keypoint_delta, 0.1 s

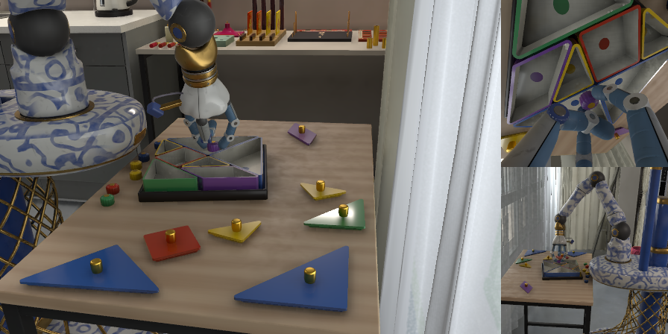R -86 336 887, 4 94 33, 13 -33 94, 27, tips 0 26 109, 17 10 147, -18 9 146. Base. Camera 409, -1 40 92, 100 3 0

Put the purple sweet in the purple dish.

R505503456504495512502505485t500500500i493499498m507499497 B500500500
